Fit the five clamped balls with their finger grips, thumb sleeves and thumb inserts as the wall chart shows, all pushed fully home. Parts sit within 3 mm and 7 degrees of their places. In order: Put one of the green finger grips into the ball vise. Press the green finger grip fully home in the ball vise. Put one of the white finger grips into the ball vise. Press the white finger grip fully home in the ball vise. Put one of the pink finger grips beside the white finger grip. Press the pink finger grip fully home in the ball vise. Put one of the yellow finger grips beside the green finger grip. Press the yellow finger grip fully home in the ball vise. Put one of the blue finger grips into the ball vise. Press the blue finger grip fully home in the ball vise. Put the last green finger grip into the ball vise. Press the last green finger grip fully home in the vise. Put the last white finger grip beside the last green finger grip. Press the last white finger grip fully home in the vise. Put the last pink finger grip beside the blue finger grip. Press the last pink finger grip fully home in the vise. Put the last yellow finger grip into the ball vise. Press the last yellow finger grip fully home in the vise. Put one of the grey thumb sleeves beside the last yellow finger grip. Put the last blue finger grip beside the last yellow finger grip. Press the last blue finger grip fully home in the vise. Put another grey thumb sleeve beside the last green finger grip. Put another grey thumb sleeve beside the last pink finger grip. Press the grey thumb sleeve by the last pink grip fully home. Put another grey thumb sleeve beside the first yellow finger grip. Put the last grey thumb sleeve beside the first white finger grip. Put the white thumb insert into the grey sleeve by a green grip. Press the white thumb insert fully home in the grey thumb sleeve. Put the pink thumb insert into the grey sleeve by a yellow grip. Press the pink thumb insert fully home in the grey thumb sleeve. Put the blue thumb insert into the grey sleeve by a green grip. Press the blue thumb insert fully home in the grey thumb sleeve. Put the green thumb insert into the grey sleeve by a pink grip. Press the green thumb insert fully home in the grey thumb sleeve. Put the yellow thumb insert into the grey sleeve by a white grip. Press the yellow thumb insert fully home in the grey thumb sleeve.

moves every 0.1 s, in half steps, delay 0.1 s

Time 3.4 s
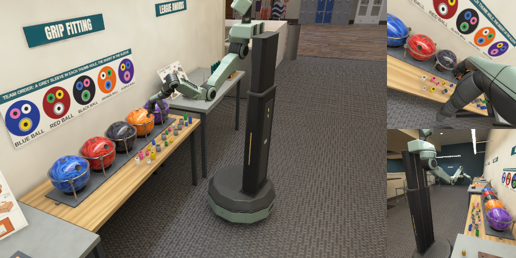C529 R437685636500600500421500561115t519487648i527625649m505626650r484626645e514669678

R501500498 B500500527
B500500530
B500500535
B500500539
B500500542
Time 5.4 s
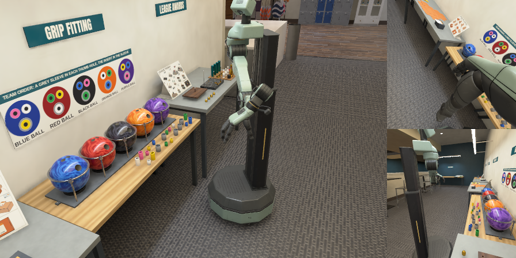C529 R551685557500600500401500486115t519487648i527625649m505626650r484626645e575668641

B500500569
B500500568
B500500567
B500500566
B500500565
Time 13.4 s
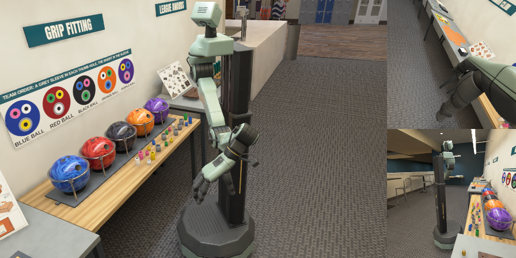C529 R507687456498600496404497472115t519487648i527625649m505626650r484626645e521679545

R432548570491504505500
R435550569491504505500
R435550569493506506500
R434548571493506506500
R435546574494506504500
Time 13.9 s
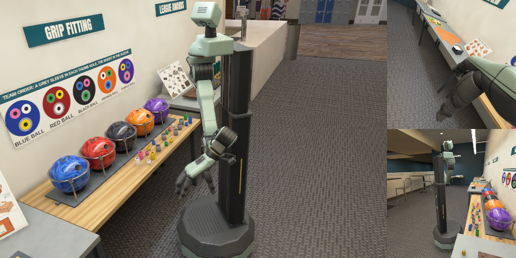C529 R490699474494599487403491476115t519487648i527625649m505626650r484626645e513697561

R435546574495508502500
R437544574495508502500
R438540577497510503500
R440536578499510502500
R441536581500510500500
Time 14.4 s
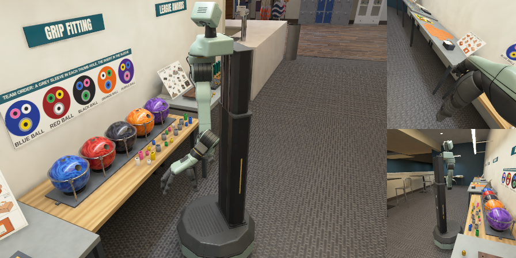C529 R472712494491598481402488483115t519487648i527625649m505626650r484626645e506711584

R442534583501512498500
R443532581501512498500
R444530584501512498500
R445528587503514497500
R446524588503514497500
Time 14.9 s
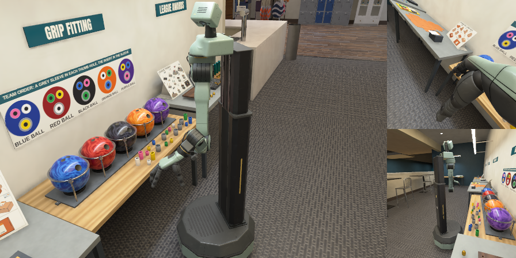C529 R454722520491598482401490494115t519487648i527625649m505626650r484626645e502718608

R446522588504514495500
R448520588506516496500
R450518589506516496500
R451518592507516494500
R453516593507518494500
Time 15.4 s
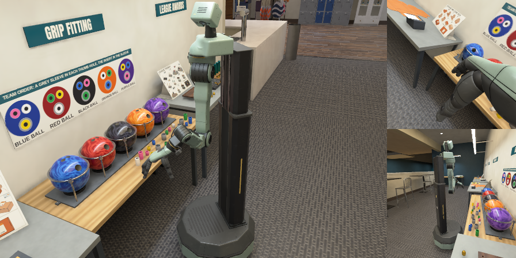C529 R441727543494599486400495507115t519487648i527625649m505626650r484626645e503719620

R455514594507518494500
R456512594507516494500
R458510595509516495500
R460508596509518495500
R461508599509518495500
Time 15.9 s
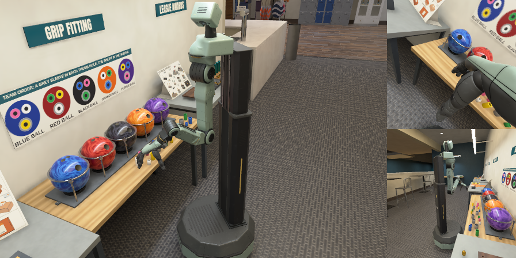C529 R429731570499600492402501522115t519487648i527625649m505626650r484626645e507719627

R463506600509518495500
R467504599506518496500
R471502601506518496500
R473500602508516497500
R475500603508516497500
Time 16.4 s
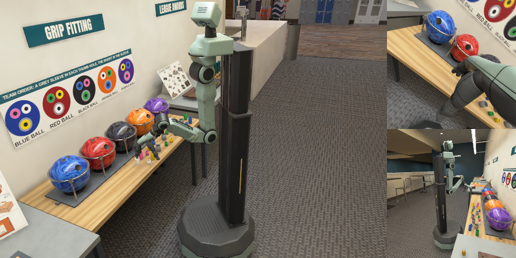C529 R420732598504600497408505538115t519487648i527625649m505626650r484626645e511719628

R478498604508516497500
R481494604507516499500
R484492605507516499500
R489490605507516499500
R492486604506516501500
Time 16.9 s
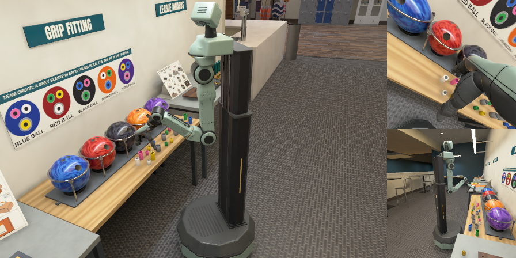C529 R414731627507600500415506552115t519487648i527625649m505626650r484626645e510719625

R495484606504514500500
R500482606504514500500
R502480605504514502500
R507476604505514503500
R509474604505514503500
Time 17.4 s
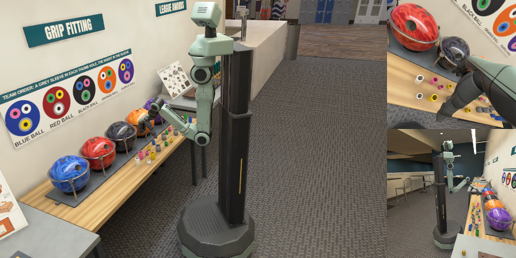C529 R414727657507600501423505563115t519487648i527625649m505626650r484626645e503719625

R512472603504512502500
R515470602504512502500
R517468601504514502500
R520466600501512503500
R523464599501512503500
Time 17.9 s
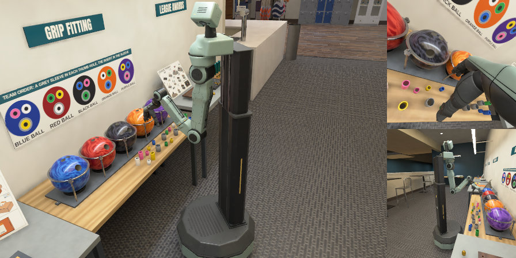C529 R418719685505600502431502573115t519487648i527625649m505626650r484626645e494718632

R523462599501512503500
R524460597501512503500
R525460598501512503500
R527462594501510503500
R525464589501510503500
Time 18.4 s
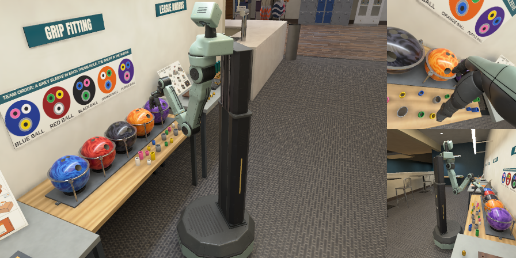C529 R425709713502600500440501580115t519487648i527625649m505626650r484626645e484714648

R517470574501508503500
R511480553502506501500
R505490527
hold
hold
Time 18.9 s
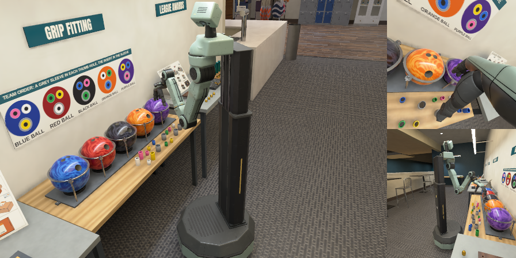C529 R429702730500600500445500583115t519487648i527625649m505626650r484626645e481709661

hold
hold
hold
Ri501500500r500490501
R500500500i502500500m502500500r500456495
Ri503500500r502427464
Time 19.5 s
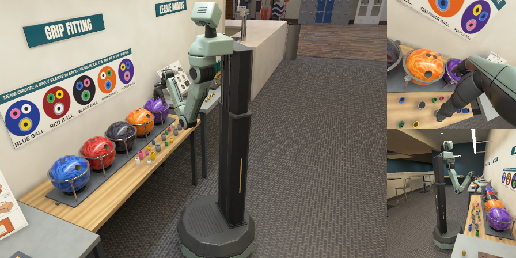C529 R429702730500600500445500583115t519487648i527625649m505626650r484624646e481709661

Rm503500500r503438441
Rr503470447
Rm501500500r501494472
Rr500500489
Rr500501494
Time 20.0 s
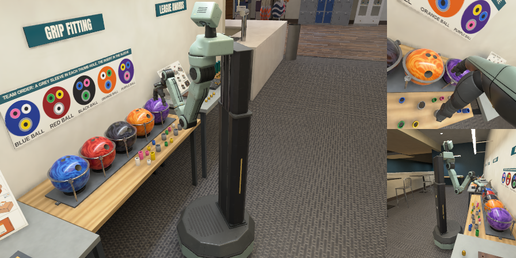C529 R429702730500600500445500583115t520487647i530625649m508626650r487548585e481709661

R500504496t500503501i500494501m500497500
R501508487t500507501i500491501m500493500
R504516482t500510501i500489500m500490500
R504526482t500510500i500490500m500489500
R504534482t500510500i500490500m500489500
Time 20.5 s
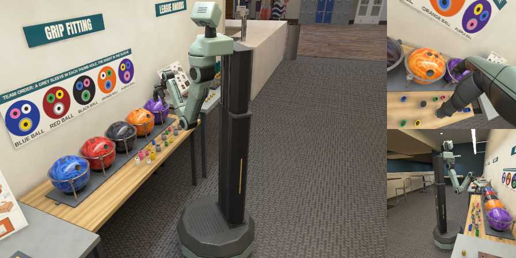C529 R430704728500600500445500583104t520494649i530615650m508619650r487549580e482711658

R503536484t500510500i500490500m500489500
R503536484t500511500i500489500m500489500
R503534484t500511500i500489500m500489500
R503534484t500511500i500489500m500489500
R506534483t500510500i500489500m500490500
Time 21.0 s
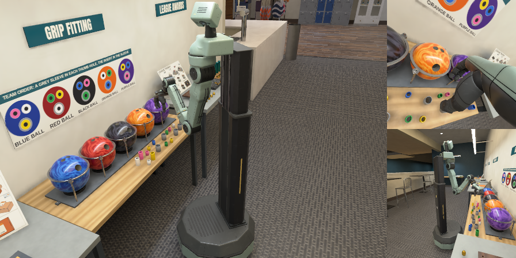C529 R430714723500600500445500583070t520510649i530598650m508601650r487549580e488714649

R506534483t500510500i500494500m500490500
R503534484t500509500i500495500m500495500
R501536483t500503500i500496500m500495500
R504536482t500503500m500496500
R504534482t500499500i500499500m500499500
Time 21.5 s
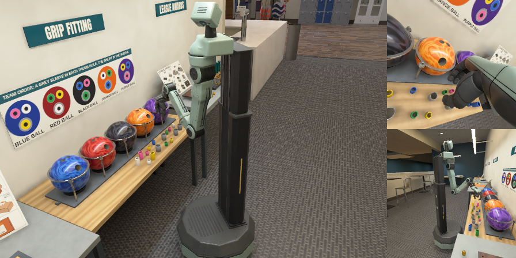C529 R432725718500600500445500583044t520524649i530586650m508588650r487549580e494718639

R503534484t500506499i500497499m500497499r500500499
R503534484t500501500i501500500m500499500r500499500
R503534484t500502500i500499500m500499500
R505534485t500506499i500498499m500497499r500500499
R505534485499498502500t500501500i500501500m500500501r500501500
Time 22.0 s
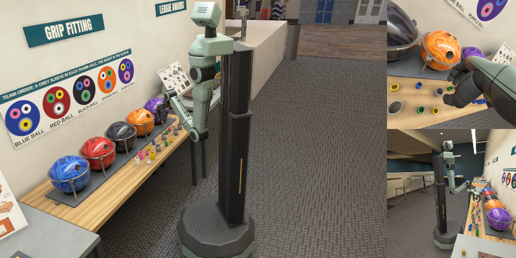C529 R432733714500600500445500583039t520526649i531584650m508585650r487548579e499719632

R504536482m500501500r500500501
R504534482500500500500r500500501
R503534484
R503534484
R503534484
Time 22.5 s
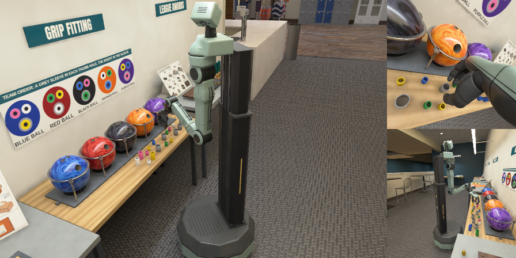C529 R433744709500600500444500583039t519528649i531585650m508586649r487548580e505719624

R504536482
R504534482
R504534482
R503534484
R503534484
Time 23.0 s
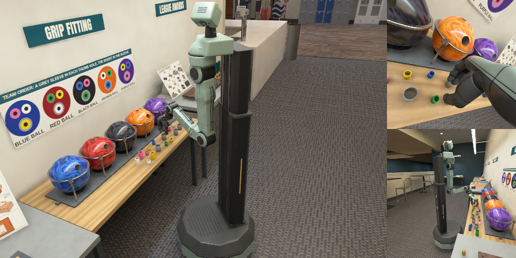C529 R434753705500600500444500583039t519528649i531585650m508586649r487548580e509719620

R503534484
R505536485
R504536486
R502534490
R501526494
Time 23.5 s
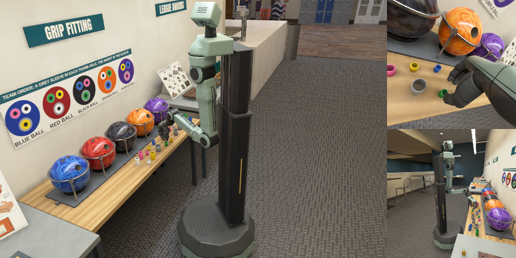C529 R435763700500600500444500583039t519528649i531585650m508586649r487548580e513718615

R500514496
R501506498
hold
hold
hold
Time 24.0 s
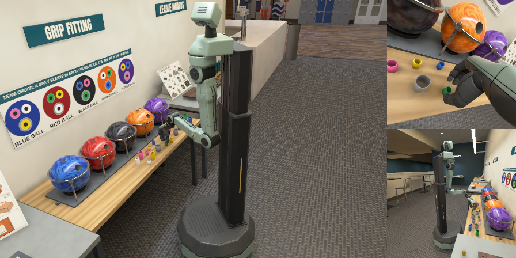C529 R436767699500600500444500583039t519528649i531585650m508586649r487548580e514718614

R501516503t500503500i500497500m500497500
R502532505t500505500i500495500m500496500
R500532504m500496500
R500522500t500504500i500495500m500496500
R501512498t500504500i500495500m500496500
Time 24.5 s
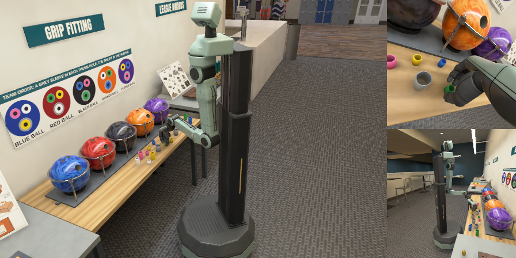C529 R436773700500600500444500583030t520532649i531581650m508582649r487548580e514718614

R500506500i500495500m500496500
Rt500504500i500495500m500496500
Rt500504500i500495500m500496500
Ri500495500m500496500
Rt500499500i500495500m500501500
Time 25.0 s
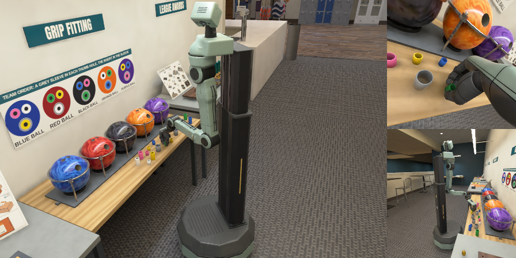C529 R436774700500600500444500583018t520537649i531573650m508576650r487548580e514718614

Ri500495500
Ri500495500
Ri500494500
Ri500494500
Rt500505499i499498499m500498499
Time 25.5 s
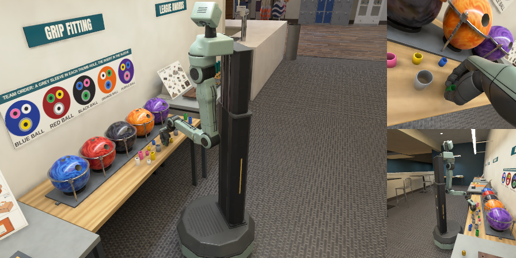C529 R436774700500600500444500583016t520536649i531565650m508577650r487548580e514718614

Rt500504500i500498499m500497500
R498496499t500505500i500499500m500496500
R492474494t500502500i500498500m500499500
R480452486t500507498i499496499m500497498r500500497
R458438472497500501500t501512496i498495498m500495497r500500496
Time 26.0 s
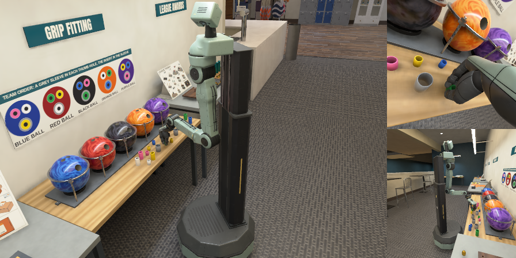C529 R433768699500600500444500583011t520539649i530561650m508577650r487548579e514718615

R440434459
R431436453i499496499m499492498r500500497
R428438451497498501500t499508498r500500497
R427438449495498502500t499507498r500500497
R427440449495500502500t499508498i500498499m500492497r500501497
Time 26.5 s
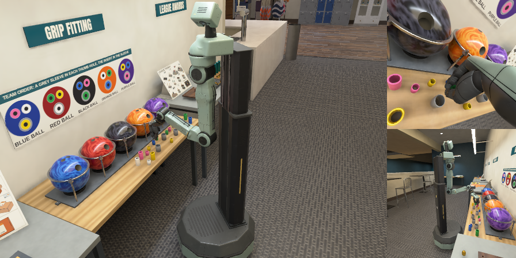C529 R417752687499600499444500583005t521542648i529556648m508576650r487548574e510719621

R424442450i500498499r500501497
R424442450496500500500
R425444448m500492497r500501497
R423444447495498502500
R422446449
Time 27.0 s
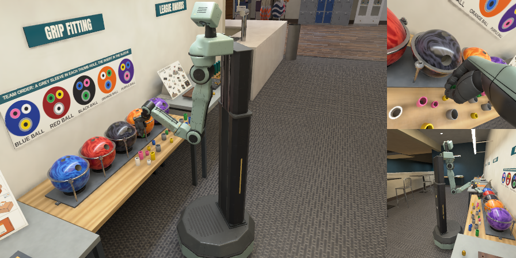C529 R396736673498600496444502583004t521542648i529555648m508576650r487550569e493718629

R421448448497500501500t498509498r500502498
R421454448497500501500
R419456447495500502500
R416458448
R416460448
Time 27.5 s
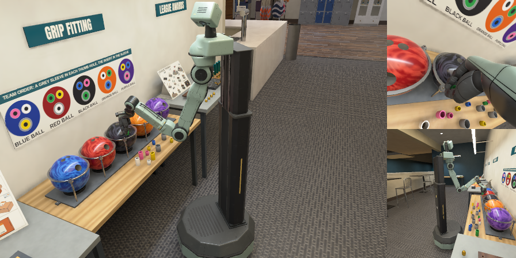C529 R371721656497600493444504583005t520542649i529556648m508576650r486552567e465711629

R414466447497500503500
R412468446t499510497i500497500m500491497
R412472446497498503500
R412476446
R412478448497500503500
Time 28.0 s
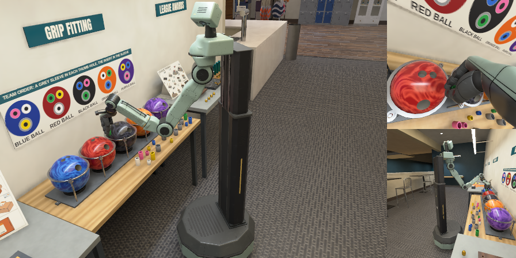C529 R349714643496599491444506582005t520542649i530555648m509576650r486552567e447701625

R417482451t499511497m499490496
R434494463498500504500
R453504474
R477508487
R495506497
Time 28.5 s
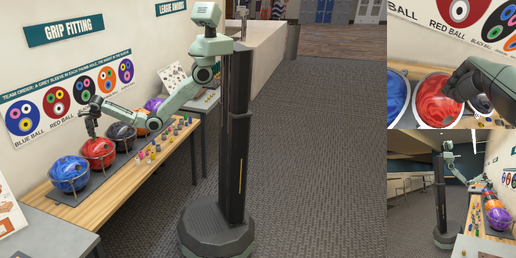C529 R330712632496599489444506583004t520541649i530555648m508575650r486552567e432689620

hold
R502502501
hold
hold
hold
hold
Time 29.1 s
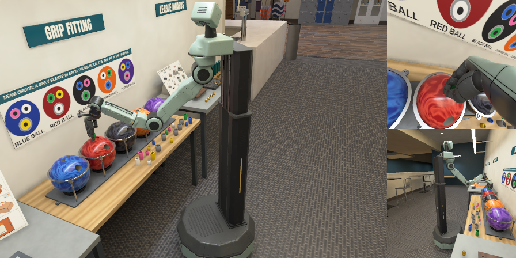C529 R330712632495599489444506582004t520541649i530555648m508575650r486552567e433689620

hold
R501500503
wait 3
R498502499498500499500
R495504497496500500500
R492504498494500499500
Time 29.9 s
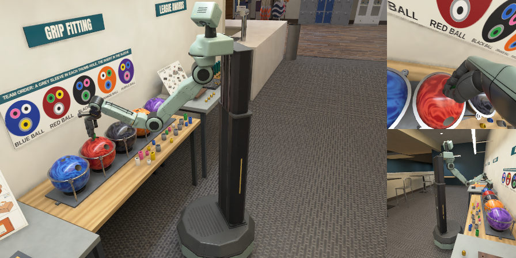C529 R330713632495599488444507582004t520541649i530555648m508575650r486552567e432689620

R490504498494500499500
R492504498496500500500
R496506498
R500508500
R501510503
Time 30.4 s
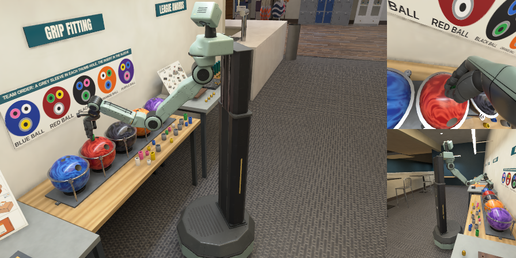C529 R328714631495599484444510582004t520541649i530555648m508575650r486552567e431688621

R502510505
R501510503
R501510498
R501506498
hold
